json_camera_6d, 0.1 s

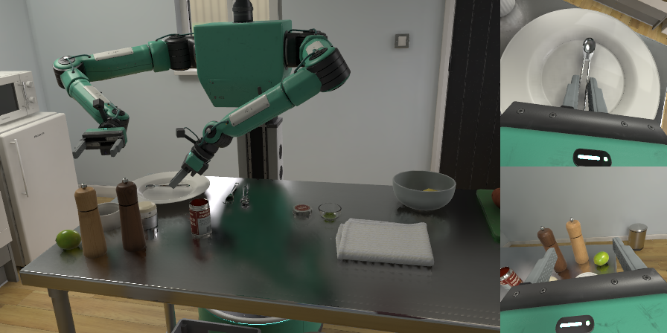R -414 -37 1233, -1 45 -89, -100 4 4, 90. L -235 50 1432, -67 70 26, 1 -34 94, 15. Camera 549, -4 -94 -33
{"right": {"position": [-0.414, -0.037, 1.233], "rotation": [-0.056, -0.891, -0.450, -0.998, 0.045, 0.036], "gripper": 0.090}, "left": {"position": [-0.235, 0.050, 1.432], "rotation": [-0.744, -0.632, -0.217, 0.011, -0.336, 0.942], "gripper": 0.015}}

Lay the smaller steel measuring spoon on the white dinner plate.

{"right": {"position": [-0.414, -0.037, 1.233], "rotation": [-0.054, -0.891, -0.451, -0.998, 0.043, 0.036], "gripper": 0.090}, "left": {"position": [-0.235, 0.050, 1.431], "rotation": [-0.744, -0.632, -0.218, 0.010, -0.336, 0.942], "gripper": 0.000}}
